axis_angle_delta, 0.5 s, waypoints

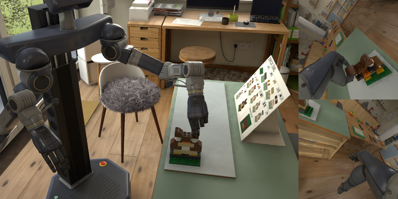R 335 -329 895, 0 0 -100, 100 1 0, 96, tips 15 -12 123, 21 106 124, 4 106 125, -13 107 122, -28 104 102. L 631 114 916, 16 10 -98, -53 85 0, 15, tips 15 -26 124, 15 -67 125, 7 -45 62, -10 -43 56, -22 -41 51. Base. Camera 1083 -692 1601, -56 65 -51, 76 65 0

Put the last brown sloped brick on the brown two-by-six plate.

right position: 0.0 0.0 0.0; rotation: 0.03 1.00 -0.02 0.1
left position: 0.0 0.0 -0.6; gripper: 0.0; thumb: 0.1 -1.6 -0.4; index: 0.3 1.7 -0.5; middle: 0.0 0.0 0.0; ring: 0.0 0.0 0.0; little: 0.0 0.0 0.0
base: 0.0 0.0 0.0
